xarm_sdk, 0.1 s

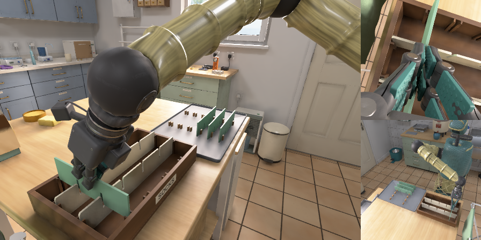R 716 219 968, 51 5 -86, 11 -99 0, 3. Camera 401 371 1226, 50 -76 -41, -83 -56 3
arm.set_servo_cartesian([716.0, 218.6, 968.5, 179.8, -31.1, 6.2])
arm.set_gripper_position(26)

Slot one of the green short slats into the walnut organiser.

arm.set_servo_cartesian([718.0, 219.2, 963.3, 179.5, -30.1, 6.3])
arm.set_gripper_position(0)
